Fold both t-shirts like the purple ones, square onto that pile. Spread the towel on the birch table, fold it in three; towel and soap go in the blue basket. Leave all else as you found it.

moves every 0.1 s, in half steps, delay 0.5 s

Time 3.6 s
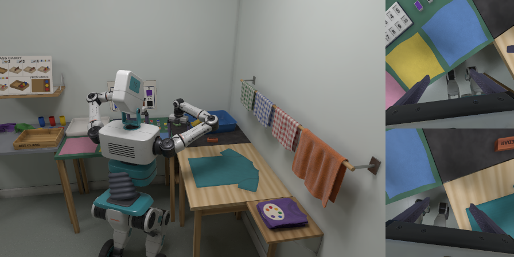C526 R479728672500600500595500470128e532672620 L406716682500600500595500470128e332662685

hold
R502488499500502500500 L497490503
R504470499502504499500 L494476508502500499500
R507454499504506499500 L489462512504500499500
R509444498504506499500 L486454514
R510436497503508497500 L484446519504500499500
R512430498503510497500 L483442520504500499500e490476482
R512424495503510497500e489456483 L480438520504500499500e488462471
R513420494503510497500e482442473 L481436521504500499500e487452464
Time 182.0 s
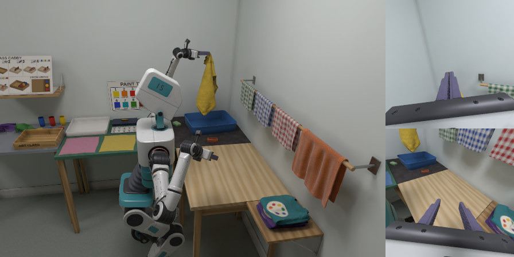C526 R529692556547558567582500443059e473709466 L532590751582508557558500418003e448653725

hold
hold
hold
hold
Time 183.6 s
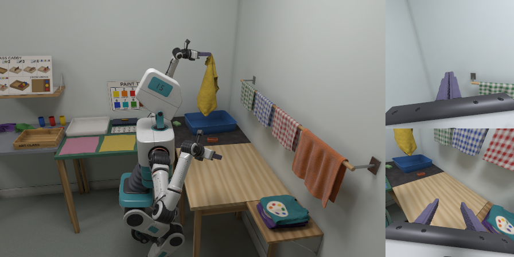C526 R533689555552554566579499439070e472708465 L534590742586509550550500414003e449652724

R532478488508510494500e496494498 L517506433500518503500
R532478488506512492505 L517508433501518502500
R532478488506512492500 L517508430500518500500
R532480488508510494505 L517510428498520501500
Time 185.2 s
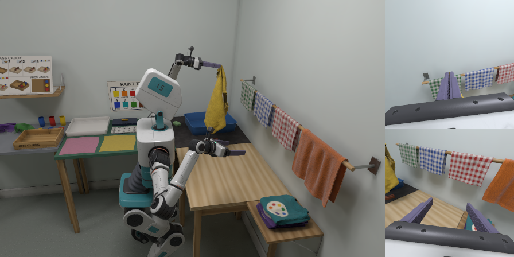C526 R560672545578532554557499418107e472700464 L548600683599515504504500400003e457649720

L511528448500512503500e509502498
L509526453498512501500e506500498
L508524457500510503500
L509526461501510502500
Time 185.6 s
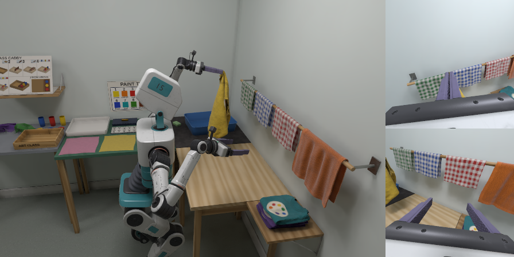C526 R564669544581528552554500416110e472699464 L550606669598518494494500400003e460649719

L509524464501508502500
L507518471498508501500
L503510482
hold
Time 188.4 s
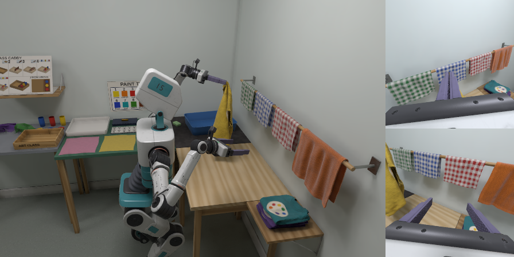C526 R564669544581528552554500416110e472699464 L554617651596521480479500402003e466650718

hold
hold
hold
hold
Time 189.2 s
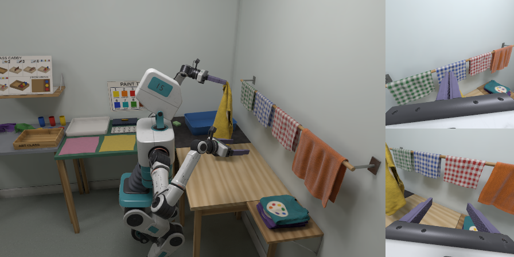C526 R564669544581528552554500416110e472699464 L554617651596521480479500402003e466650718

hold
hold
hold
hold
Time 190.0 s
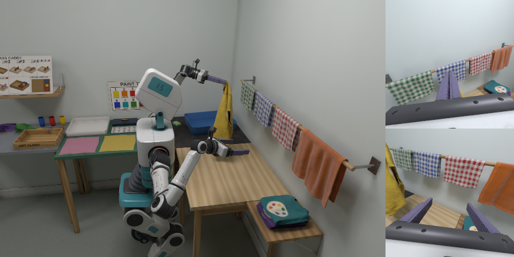C526 R564669544581528552554500416110e472699464 L554617651596521480479500402003e466650718

hold
hold
hold
hold
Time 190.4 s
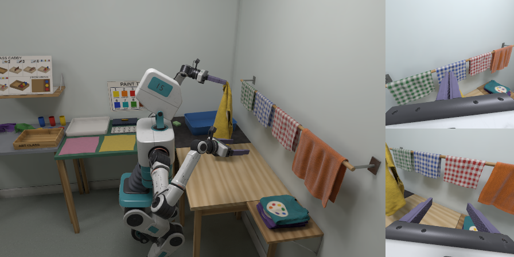C526 R564669544581528552554500416110e472699464 L554617651596521480479500402003e466650718

hold
hold
hold
hold
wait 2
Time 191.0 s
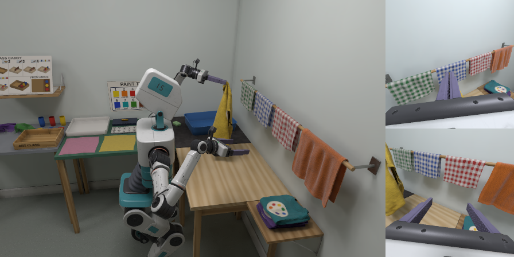C526 R564669544581528552554500416110e472699464 L554617651596521480479500402003e466650718

hold
hold
R501502502497502503500 L510502505501496502500
R503504503495502507497 L519504513501492502500
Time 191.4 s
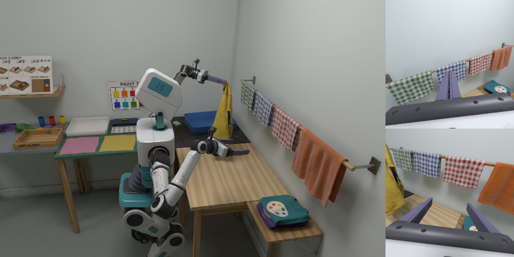C526 R564669544581528552554500416110e472699464 L554617651596521480479500402003e466650718

R502508506495502510500 L527508519500488503500
R502508506495502510500 L531508521500486503500
R504508507493502511500 L534508521500486503500
R504510507492500512497 L536510524500486503500
R504510507493502514500 L539512527500484503500e511488485
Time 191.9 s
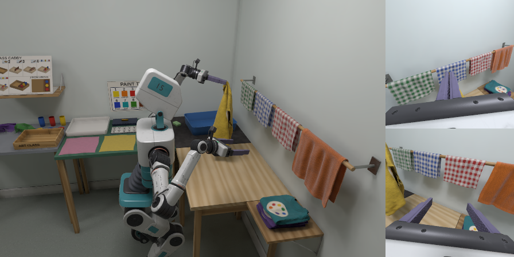C526 R564669544581529551553500415110e473698464 L555617651596521481481500402003e466650717

R502510509493502514500 L539510527500482503500
R502510509492502515500 L536508527501482504500
R505512509492502515496 L539510527500484506500
R505512509492502515500 L539510527500484503500
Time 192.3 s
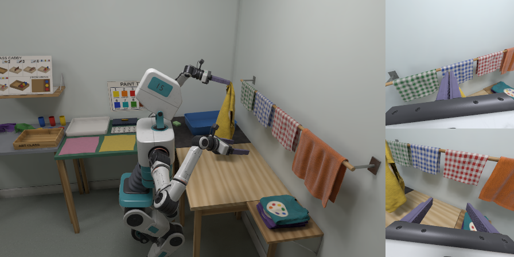C526 R564671545579537549552500415107e476692465 L562619655597523490490500400003e469649715

R503512510490502516497 L536510527500484503500
R503512510490502516500 L532508522500486503500
R503512510490502516500 L531508521500486503500
R502512509491502518500 L526508518500488503500
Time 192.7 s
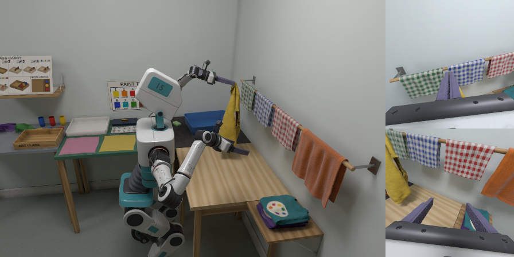C526 R565674547575548545551501414104e480685466 L570621661596526503503500400003e472646711

R502512509491502518496e517458520 L519508513500490503500
R503512510490502516500 L509520508500492503500
R503510510490502516497 L502534499500496506500e500500500
R503514510490502516500 L498544494498496507500e498502501
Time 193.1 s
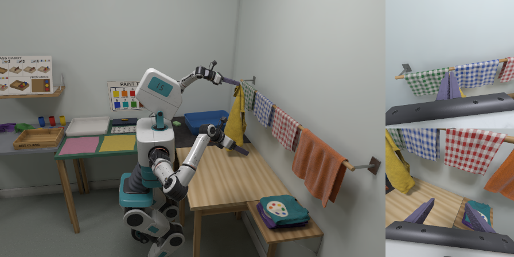C526 R566676549569560540550501413097e486677469 L578623667595529514514500401003e476645707

R502512509490502516500 L492548491498496510500
R502510509490502516500 L491550487496496511500
R502510509490502516496 L490550485496496511500
R502510509490502516500 L489552481496498511500
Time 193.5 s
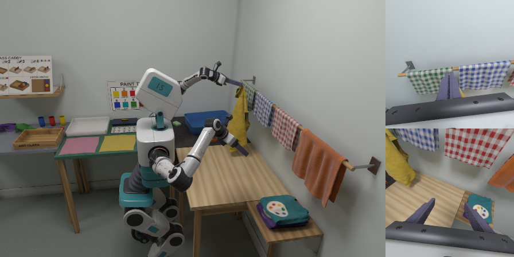C526 R567679551561571535548502412093e490668473 L583626670592532521522500402003e479645704

R502510509492504515500 L485552476496500511500
R502510509493504514500 L478552468495502512500
R501508507493502514497 L473552462495502512500e502498496
R501508507493500514500 L469552458496502514500
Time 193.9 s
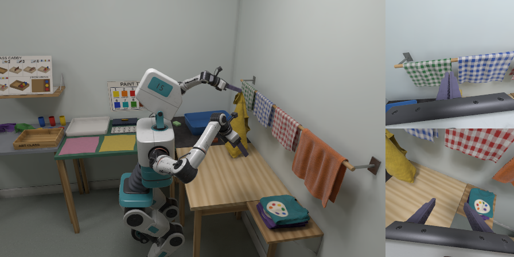C526 R567681553552581528546501411090e495662479 L581636668589538523525500403003e480646704

R501508507492502512500 L467552455496502514500
R502508506493502511500 L465554453495502515500
R501506504493502511497 L464556452493502514500
R501504504495502510500 L464558449493502514500
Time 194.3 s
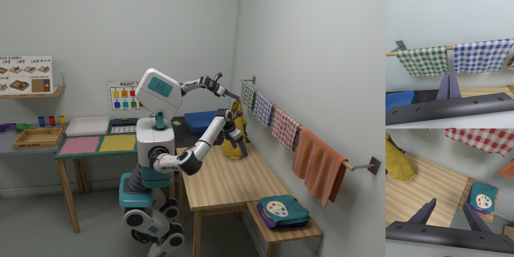C526 R568684555542588522544501410086e500656485 L578648663586547522526499403003e481647705

R501504504495500507500 L464560452493502516500e512498487
R500504503498500504500 L466562450493502516500e512500487
L466562450492504515500e515506487
R500500500500500500500 L466562450492504515500e518510490
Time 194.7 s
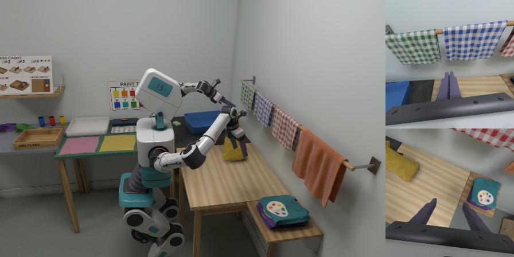C526 R568685557533593517543501410083e504653491 L571660653581556519524498403003e483647703

L464562449490504516500e520508486
L464564449490504516500
L464564449492504515500
L463564450492504515500
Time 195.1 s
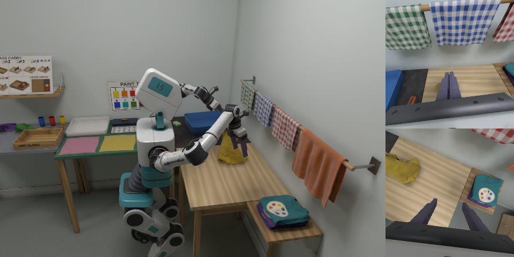C526 R568686558528595513543500410080e506651495 L563673642575565515523496403003e486647700

L463564450490504516500
L463564450490504516500
L466564450492504515500
L466562450492502512500e522514479
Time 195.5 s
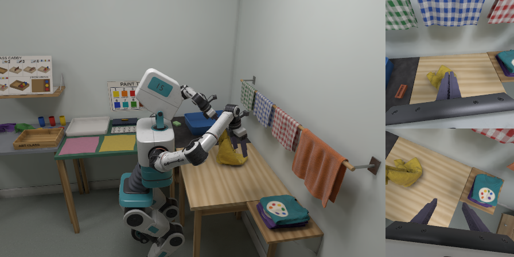C526 R568686558528595513543500410080e506651495 L555687631567574508521492403003e490649697

L465562453492502512500e520514478
L465562453492504512500e523518478
L465560453490504513500
L467558455492502512500
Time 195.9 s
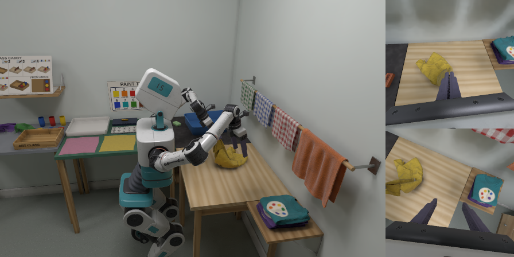C526 R568686558528595513543500410080e506651495 L546701620558581502520488403003e495653693

L468556453492502512500
L468554453491502511500
L468552456491502511500
L468550459492504509500
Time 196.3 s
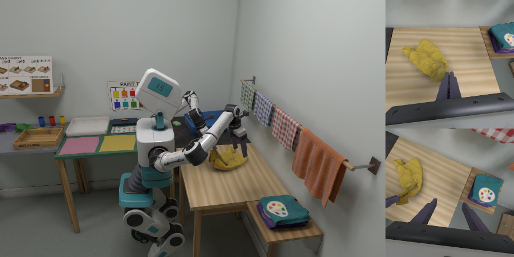C526 R568686558528595513543500410080e506651495 L539715609550586496519484403003e501656687

L471546459492502509500
L471544459494502508500
L472542461492502506500e512516474
L475540464492502506500
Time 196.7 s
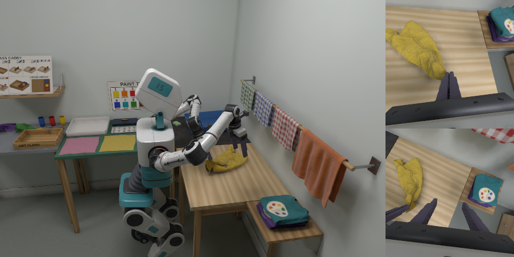C526 R568686558528595513543500410080e506651495 L531728599542590489520479404003e506662681

L476536465492502506500
L476534468492502506500
L477532470495500507500
L478528471495500507500
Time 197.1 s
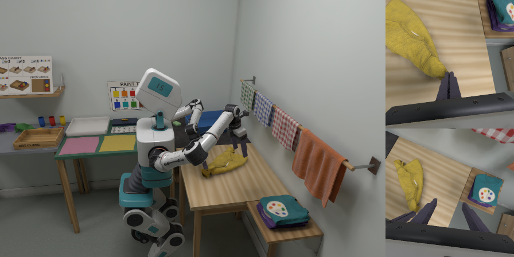C526 R568686558528595513543500410080e506651495 L525738590536592484520476405003e510668675

L483522477495502504500
L491512489497502503500
L496504495
hold
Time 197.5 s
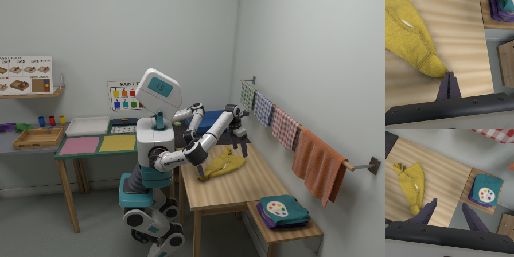C526 R568686558528595513543500410080e506651495 L519747583531593479520472406003e513672670

hold
hold
hold
hold
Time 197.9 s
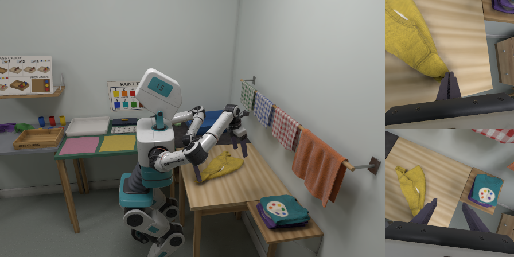C526 R568686558528595513543500410080e506651495 L515751578528593476520470407003e514676666

Le504520502
Le508538506
L501500502500500500515e507542502
R499502498498508501500 L500498503503498500500e505526496
R497506497500516503497 L498494504507498502527e501502489
R497508497501520504500 L500478506510498502500
R496508495501522504500 L501462507511498504500
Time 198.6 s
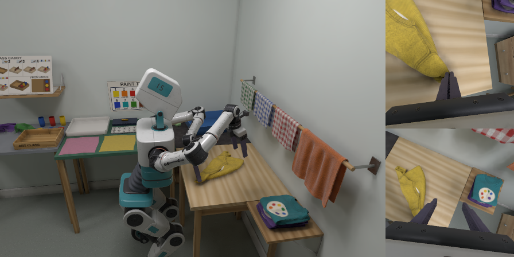C526 R568686558528595513543500410080e506651495 L515751578528593476520470407003e514677666

R495508497501524504500e495490504 L500454516510504502500
R493510498501524504500e495488504 L501454526508510501500
R493508498501524504497 L500454531508514501500
R495510497502526506496 L503452531507518502500
